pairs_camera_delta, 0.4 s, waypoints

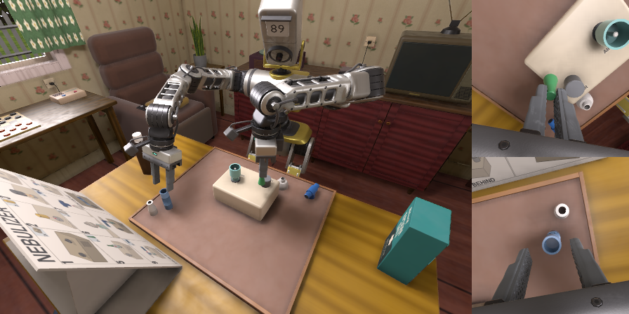R -220 80 666, -11 90 42, -84 -31 44, 48. L 74 38 604, 3 79 61, 4 -62 79, 11. Base. Camera 584, -3 -79 -62

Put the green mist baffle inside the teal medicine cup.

R: position x=+0 y=+0 z=+1 | L: position x=-63 y=-48 z=+35 rotation rx=+0.1 ry=-0.1 rz=+0.1 grip=-11 | base forward=+0 left=+0 turn_left=+0.0
